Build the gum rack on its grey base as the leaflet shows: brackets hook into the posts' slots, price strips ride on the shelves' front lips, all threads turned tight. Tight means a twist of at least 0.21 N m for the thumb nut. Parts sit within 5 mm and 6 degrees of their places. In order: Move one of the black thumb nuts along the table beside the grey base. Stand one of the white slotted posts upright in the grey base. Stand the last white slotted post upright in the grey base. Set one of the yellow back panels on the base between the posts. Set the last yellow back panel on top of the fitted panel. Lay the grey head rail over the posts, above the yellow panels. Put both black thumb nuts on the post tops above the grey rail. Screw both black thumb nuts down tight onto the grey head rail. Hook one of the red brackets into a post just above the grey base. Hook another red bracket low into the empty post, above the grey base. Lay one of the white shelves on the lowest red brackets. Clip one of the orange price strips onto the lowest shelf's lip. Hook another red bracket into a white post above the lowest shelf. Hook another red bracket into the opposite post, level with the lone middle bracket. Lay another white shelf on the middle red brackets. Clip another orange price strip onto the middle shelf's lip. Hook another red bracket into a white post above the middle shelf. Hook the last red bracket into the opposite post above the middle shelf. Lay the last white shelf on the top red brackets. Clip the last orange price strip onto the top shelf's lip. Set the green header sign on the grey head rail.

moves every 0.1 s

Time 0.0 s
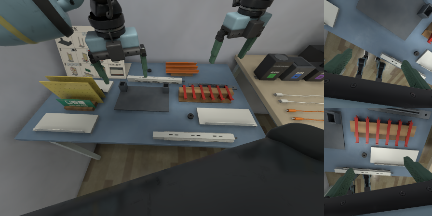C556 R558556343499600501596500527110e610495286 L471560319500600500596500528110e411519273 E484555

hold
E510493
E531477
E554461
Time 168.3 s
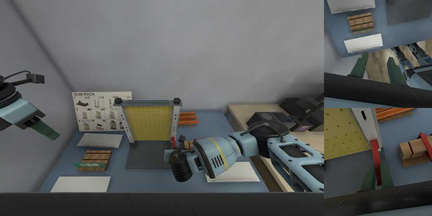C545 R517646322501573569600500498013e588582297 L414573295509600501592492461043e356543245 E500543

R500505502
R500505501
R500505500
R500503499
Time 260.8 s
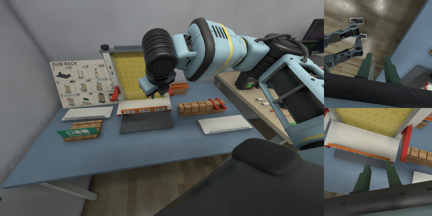C545 R497568340492587549580476555032e574528326 L416574251523597503472504596028e368550188 E471543

R553509498494487491500
R553510499494487492500
R552511499493487492500
R552512499493487492500
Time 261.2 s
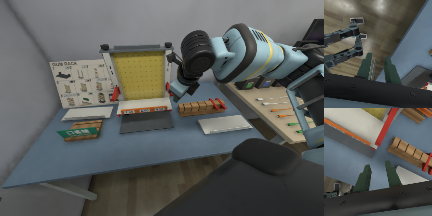C545 R517571340494591541567473570032e597533321 L416574251523597503472504596028e368550188 E471543

R551513499493487493500e548509475
R551514500494487494500
R552515500494487494500
R551517500493486494500
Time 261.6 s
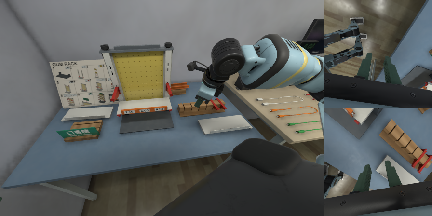C545 R542579340496595530546476585032e616538309 L416574251523597503472504596028e368550188 E471543

R550518500493486495500
R550519500493486495500
R549520499494486495500
R548521499494486496500
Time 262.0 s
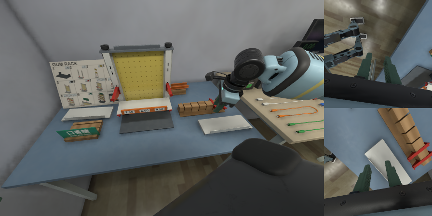C545 R564587340497598519525482595032e631543294 L416574251523597503472504596028e368550188 E471543

R547523499493486496500
R546526499493486497500
R545529498493485497500
R541532497494485497500e510506478 Le500500500
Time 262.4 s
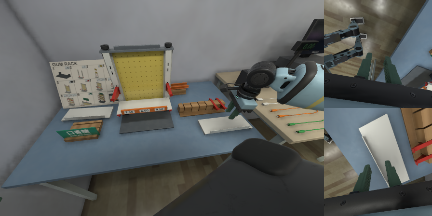C545 R583599339499600508503492600032e638545281 L416574251523597503472504596028e368550188 E471543

R537536497494486498500
R527534497494488499500
R516530497495490499500
R507520499497494499500
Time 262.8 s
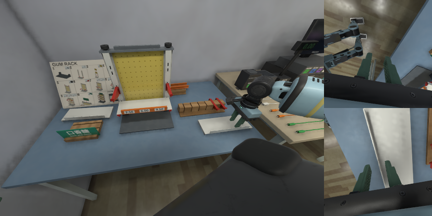C545 R593613338499600500487500599032e640546277 L416574251523597503472504596028e368550188 E471543

hold
R500501500
hold
R500500500501500500496
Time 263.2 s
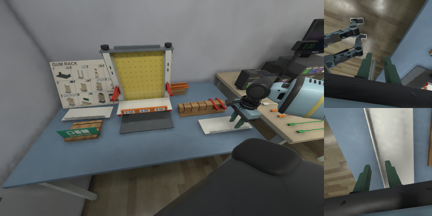C545 R594614338500600500486500599032e639546277 L416574251523597503472504596028e368550188 E471543

R500505500
R499513499500500500500
R499520499
R500524499
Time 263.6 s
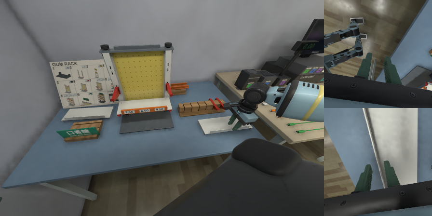C545 R593619338500600500486500599028e639546278 L416574251523597503472504596028e368550188 E471543

R500522500
R500516500
R500509500
hold
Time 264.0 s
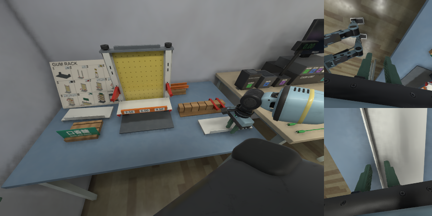C545 R593626338500600500486500599028e638546280 L416574251523597503472504596028e368550188 E471543

hold
R500500500500500500472
hold
hold
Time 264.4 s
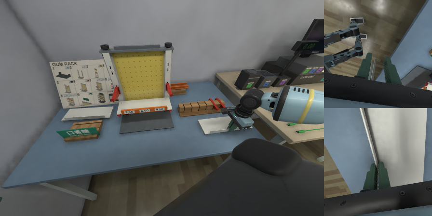C545 R593626338500600500486500599003e638546280 L416574251523597503472504596028e368550188 E471543

hold
R500499500
R500491500
R499479500
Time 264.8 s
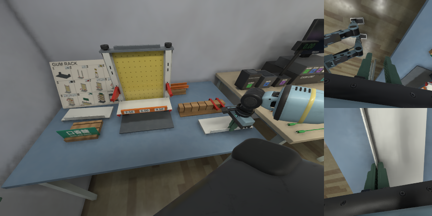C545 R594625338500600500486500599002e638546280 L416574251523597503472504596028e368550188 E471543

R491469497e502501494
R480464493e500502498
R470463489500500500500e497500505
R462464487e495498512
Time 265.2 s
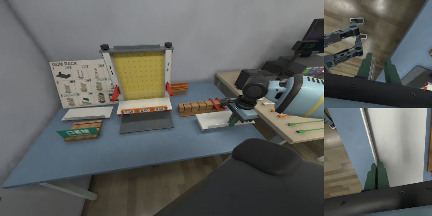C545 R584609334500600500486500599002e639547279 L416574251523597503472504596028e368550188 E471543

R459465486500500501500e492498517
R457465485
R457466486
R456467487499500500500
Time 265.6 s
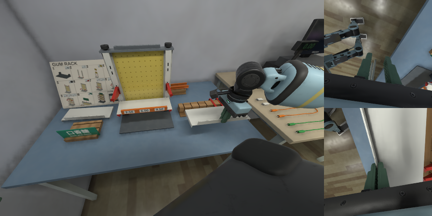C545 R565594328499600500486500599002e634545288 L416574251523597503472504596028e368550188 E471543

R455467487
R455467488500500501500
R455468490e470484534 Le500500500
R454468491e466480533
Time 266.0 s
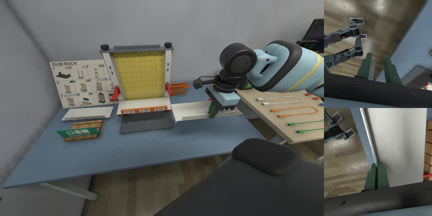C545 R546580323499600499486501599002e622540303 L416574251523597503472504596028e368550188 E471543

R453469492
R453470494500501500500
R452471496
R451472498
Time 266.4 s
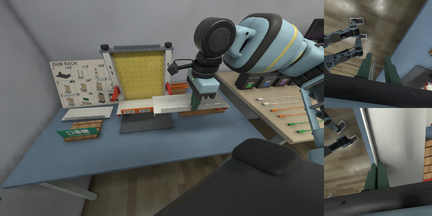C545 R525567320499600498487502599002e603531317 L416574251523597503472504596028e368550188 E471543

R451475501e452478518
R449477504e451478514
R449480508e449482511
R448484512e449486508
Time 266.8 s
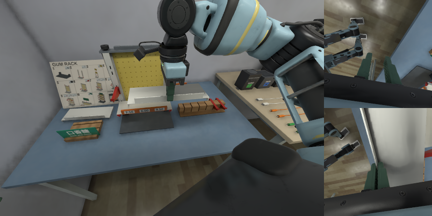C545 R503558322499600498487502599002e581522324 L416574251523597503472504596028e368550188 E471543

R449490519502500500500e451490505
R452497526e452496503
R458507533e458503502
R466515538e464506501
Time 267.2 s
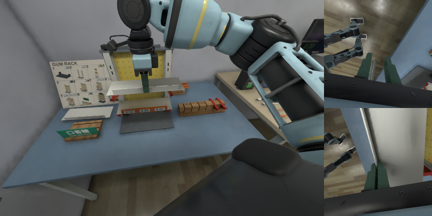C545 R483558334500600499487501599002e560520325 L416574251523597503472504596028e368550188 E471543

R477518536
R488517529
R495512519
R499506510
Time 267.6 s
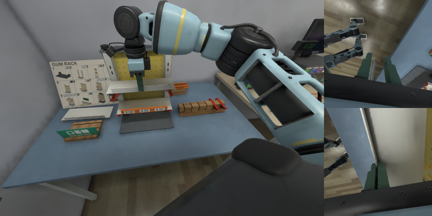C545 R478564344500600499487501599002e552524325 L416574251523597503472504596028e368550188 E471543

R500501503501499500500
hold
R501500500501500500500
hold
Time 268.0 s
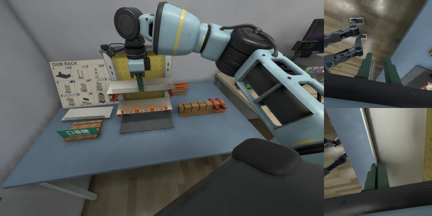C545 R478565344500600500487500599002e551524326 L416574251523597503472504596028e368550188 E471543

hold
R500501501500500501500
R501504503500500503500
R502508504
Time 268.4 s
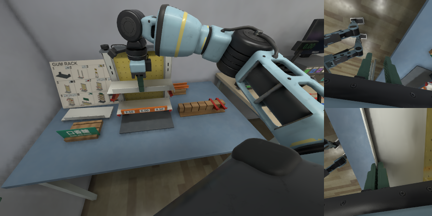C545 R478566345497600499487500599002e553525326 L416574251523597503472504596028e368550188 E471543

R502509503501500502500
R499508501
R498506500
R497504500
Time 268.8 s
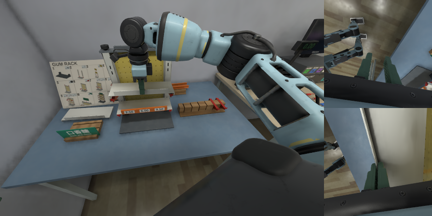C545 R478570346496600500487500599002e554527327 L416574251523597503472504596028e368550188 E471543

R497503500500500499500
R498502500501500497500
R499502501501500497500
R500501503501500498500
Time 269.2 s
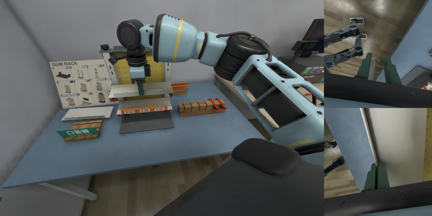C545 R477571346499600500487500599002e551528326 L416574251523597503472504596028e368550188 E471543

R501501505
R500502504
R500504502
R500505501
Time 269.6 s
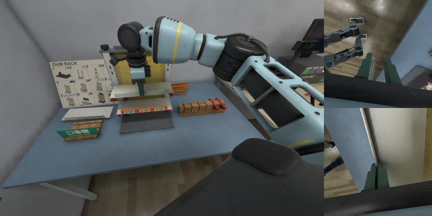C545 R477573348500600500487500599002e551528326 L416574251523597503472504596028e368550188 E471543

R500504500
R500502500
R500501500
hold
hold
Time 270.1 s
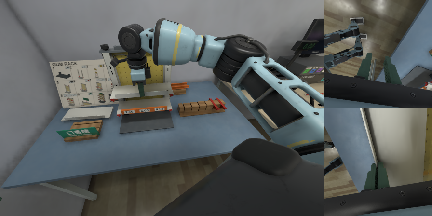C545 R477574348499600501487499599002e551529327 L416574251523597503472504596028e368550188 E471543

R500501500499500499525
hold
hold
R500500499500500500500
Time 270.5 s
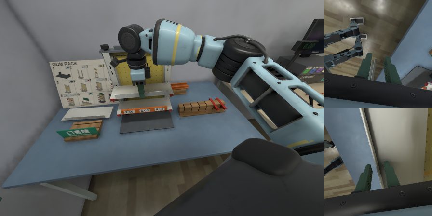C545 R477574348500600500487500599027e551529327 L416574251523597503472504596028e368550188 E471543

R500496499
R500484500e501489497
R502474500501502500500
R509475497501508500500
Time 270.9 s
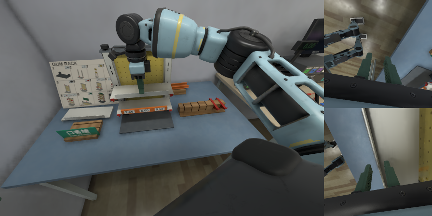C545 R478566347500600501489499599027e551525326 L416574251523597503472504596028e368550188 E471543

R516483495500514500500
R522490495499517500500
R525494495499518500500
R527497495500518500500
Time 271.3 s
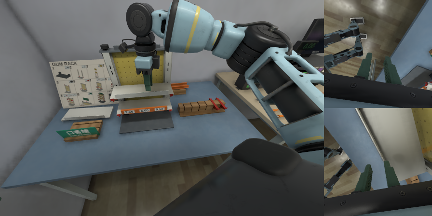C545 R486563345500600500512500599027e559523326 L416574251523597503472504596028e368550188 E471543

R528499496500518500500
R528500498500519500500e529498498
R528501500499519500500e528498497
R528501501499518500500
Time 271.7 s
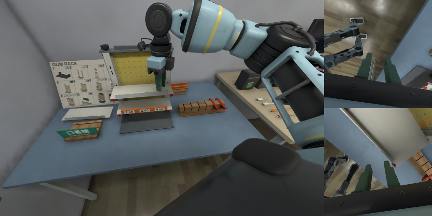C545 R498563344499600500539500592027e572523325 L416574251523597503472504596028e368550188 E471543

R528503501499518500500
R528503502500519500500
R527503504500518500500
R527503505499518500500
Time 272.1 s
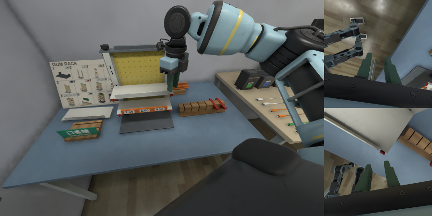C545 R512564346499600500565501576027e583525324 L416574251523597503472504596028e368550188 E471543

R527504505499518499500
R527505506500518499500
R527505507500518500500e522501492
R527505508500519500500
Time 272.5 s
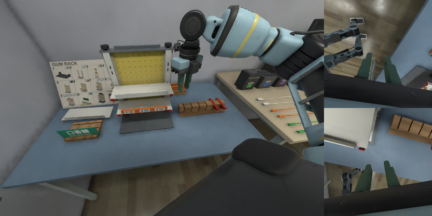C545 R522566348499600500582501558027e593526321 L416574251523597503472504596028e368550188 E471543

R526505508500519500500
R526507508499518500500
R526507509499518500500
R526507510500518499500
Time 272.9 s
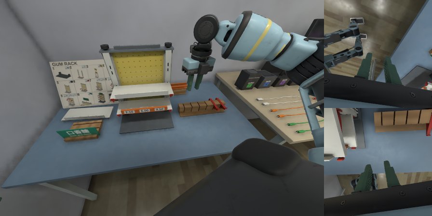C545 R535569352499600499596501529027e601529318 L416574251523597503472504596028e368550188 E471543

R525507510500518499500
R524507510500518500500
R525507511500519500500
R525507511500519500500
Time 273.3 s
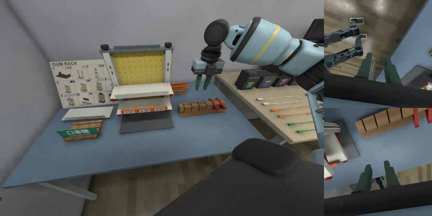C545 R546572357499600499600501501027e608532314 L416574251523597503472504596028e368550188 E471543

R524508512500518500500
R523509512500518499500e509502494
R524509512499518499500e508500494
R523509512500518500500
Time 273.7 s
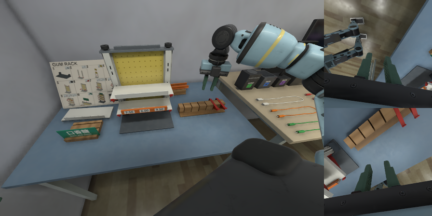C545 R556576362499600498597500474027e612533312 L416574251523597503472504596028e368550188 E471543

R523509513500518500500
R523510513500518500500
R523511513500519499500
R523511513500519499500
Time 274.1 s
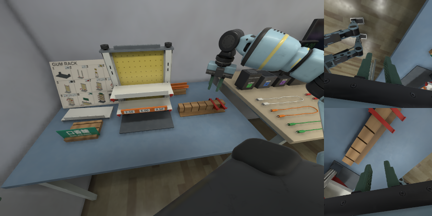C545 R566580368499600498586500448027e615536310 L416574251523597503472504596028e368550188 E471543

R522511513500518500500
R522511513500518500500
R522511513500518499500
R521512513500518499500
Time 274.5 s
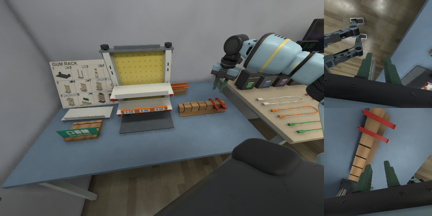C545 R576585374499600498568499427027e616538309 L416574251523597503472504596028e368550188 E471543

R520513513500518500500
R520513513500518500500
R519513512500517499500
R516511511501514499500
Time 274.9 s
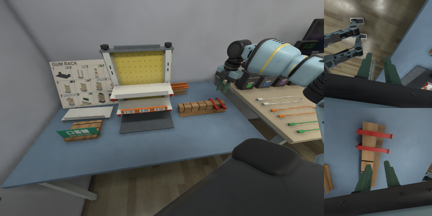C545 R584591379498600498547499412027e616539309 L416574251523597503472504596028e368550188 E471543

R511508507501510499500
R506503503500505500500
R501501501
hold
